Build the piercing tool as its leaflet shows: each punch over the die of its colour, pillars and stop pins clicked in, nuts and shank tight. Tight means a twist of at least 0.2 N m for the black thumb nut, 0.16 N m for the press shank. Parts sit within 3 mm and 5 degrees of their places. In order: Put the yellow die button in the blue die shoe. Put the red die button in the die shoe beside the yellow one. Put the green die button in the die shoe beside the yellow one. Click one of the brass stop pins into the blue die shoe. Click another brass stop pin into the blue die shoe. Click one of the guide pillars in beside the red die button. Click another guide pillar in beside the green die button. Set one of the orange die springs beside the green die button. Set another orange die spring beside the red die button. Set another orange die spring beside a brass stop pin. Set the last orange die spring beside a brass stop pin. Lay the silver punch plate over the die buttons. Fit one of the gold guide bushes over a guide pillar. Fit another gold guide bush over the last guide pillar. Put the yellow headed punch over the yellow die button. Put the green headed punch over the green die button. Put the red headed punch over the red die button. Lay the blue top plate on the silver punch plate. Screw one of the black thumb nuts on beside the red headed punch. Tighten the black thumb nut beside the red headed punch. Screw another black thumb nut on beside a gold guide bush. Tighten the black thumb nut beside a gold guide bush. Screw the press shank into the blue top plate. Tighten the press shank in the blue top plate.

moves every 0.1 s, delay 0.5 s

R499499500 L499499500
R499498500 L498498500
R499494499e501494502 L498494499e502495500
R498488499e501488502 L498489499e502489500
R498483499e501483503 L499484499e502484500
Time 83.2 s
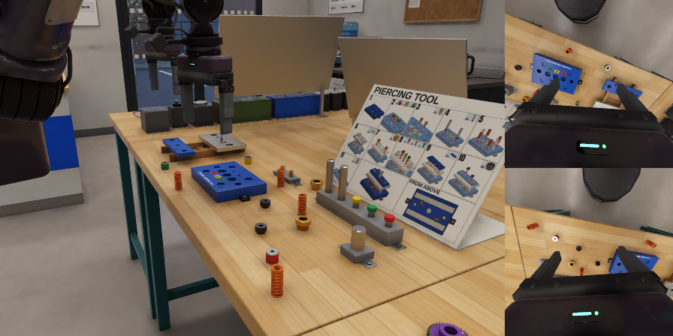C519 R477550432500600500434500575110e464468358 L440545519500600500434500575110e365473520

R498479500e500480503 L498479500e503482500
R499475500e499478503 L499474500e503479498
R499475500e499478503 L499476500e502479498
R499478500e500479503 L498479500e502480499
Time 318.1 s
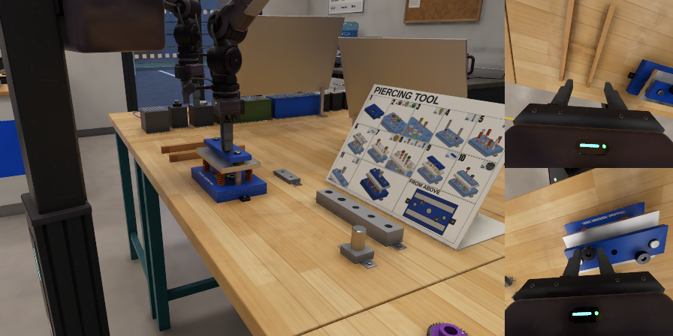C519 R483578493500600500472500596025e528459461 L449563572500600500559500419060e385463593

R499499499501545500500
R499499499501554500500
R499499499501555500500
R499499500501555500500
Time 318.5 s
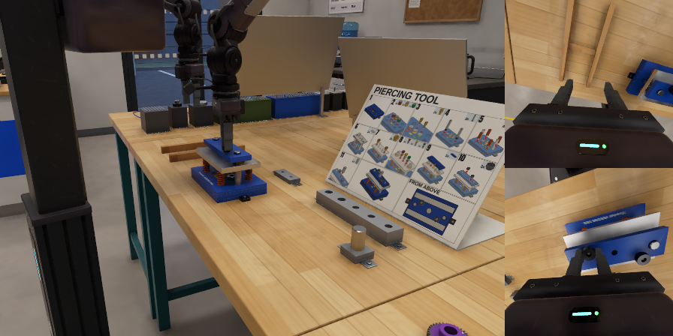C519 R483578493500600500478500598025e528459461 L449564572500600500559500419060e385463593

R499499500501555500500
R499499500501556500500e504512491 Le504500500
R500499500501556500500
R500499500501555500500
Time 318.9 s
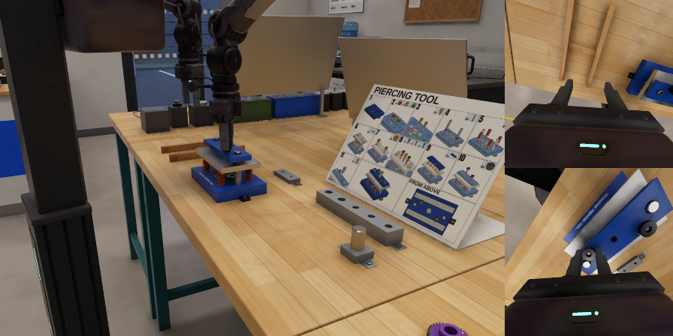C519 R483578492500600500546500589025e530465457 L449563572500600500559500419060e385463593

R500499500501555500500
R500499500501555500500
R500499500501556500500e501511493
R501499500501555500500
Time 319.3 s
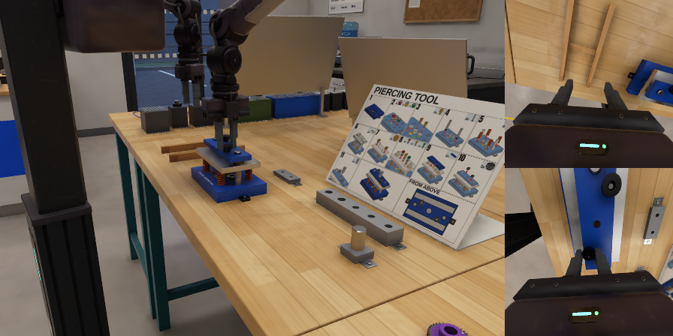C519 R482578492500600500597500525025e532471453 L449563572500600500559500419060e385463593

R501499500501555500500
R501499500501556500500
R501499500500556500500e499507497
R501499500500555500500e500495502
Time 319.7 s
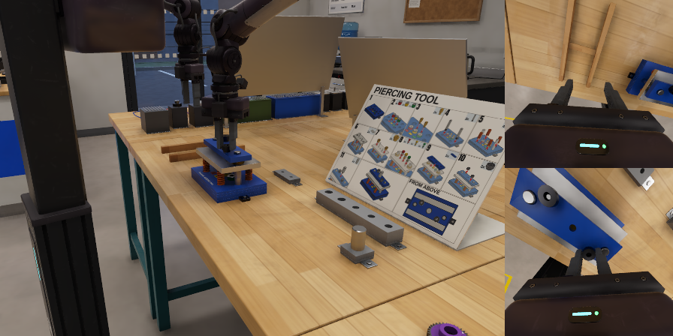C519 R482578492500600500583500444025e533477450 L449563572500600500559500419060e385463593

R501499499500555499500
R501499499500555499500e500501500
R501499499500555500500e500497501
R501499499500555500500
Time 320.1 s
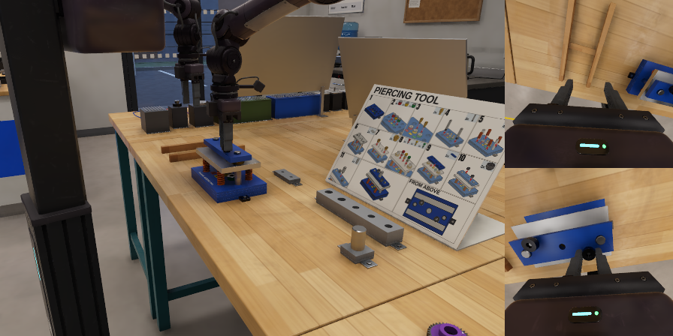C519 R482578492500600500513500401025e533482447 L449563572500600500559500419060e385463593

R501499499500556500500e500500499
R501499499500556500500e500497501
R501499499500555500500
R500499498500555500500e500508495
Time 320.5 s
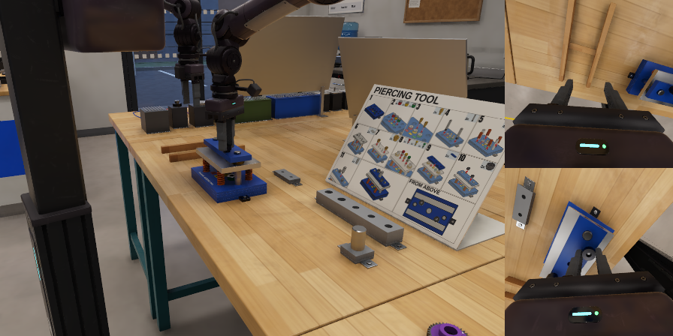C519 R482578493500600500436500424025e533481447 L449564572500600500559500419060e385463593

R500499498500554500510
R500499498500545500500
R500499498500533500500
R500499499500518500500
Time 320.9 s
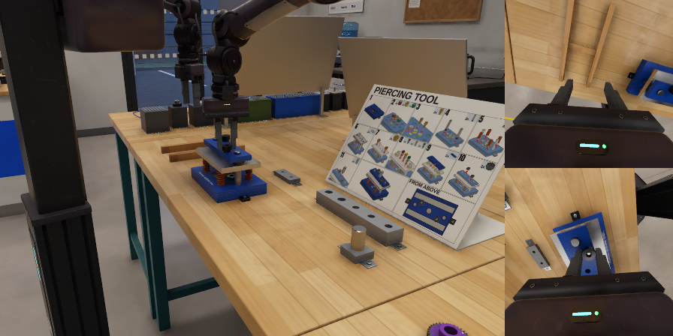C519 R482578493500600500400500508025e533482447 L449564572500600500559500419060e385463593

hold
R499500498
hold
hold
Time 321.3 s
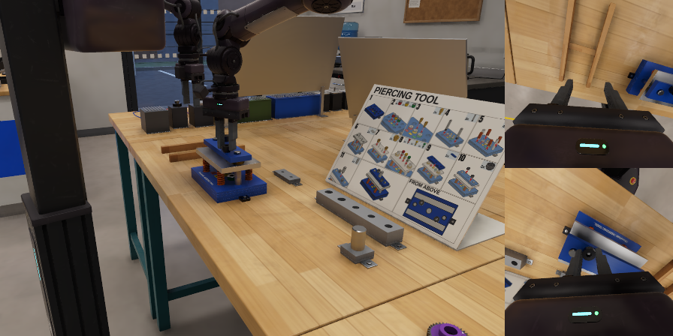C519 R483578493500600500422500563029e533486445 L449564572500600500559500419060e385463593

hold
R500499499500476500500e501493503
R500499499500452500500
R499499499500444500500e501488506
R499500498500443500500
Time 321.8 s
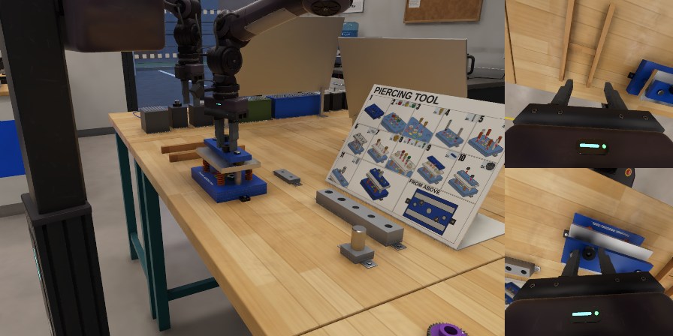C519 R483578493500600500424500565035e533487445 L449564572500600500559500419060e385463593

R500499498501443500500e500486505
R500499499501443500500
R500499499500443500500
R499500498500443500500e499487507
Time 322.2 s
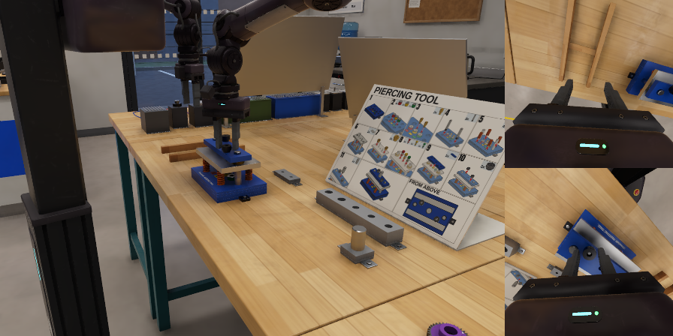C519 R482578493500600500401500513035e533483446 L449564572500600500559500419060e385463593

R500500499500443499500
R500499499500444499500
R499499498500444500500e498485508
R499499498500443500500
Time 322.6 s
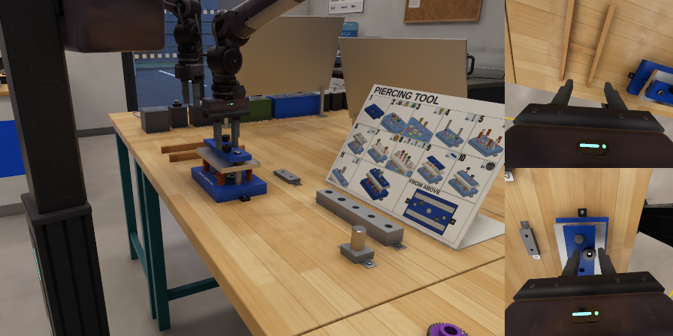C519 R483578493500600500426500433035e533478449 L449563572500600500559500419060e385463593

R500499499500443500500
R500499499500443500500
R500499499500443500500e496485508
R499500498500444500500
